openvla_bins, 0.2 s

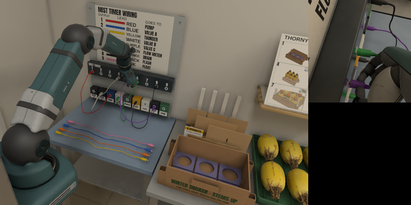R -156 -115 1258, -41 21 89, 58 81 7, 0, tips 12 36 106, 19 57 108, 6 46 63. Camera 779, 9 -85 -52

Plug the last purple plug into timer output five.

128 128 128 128 128 128 2 128 128 128 128 128 128 128 128 128
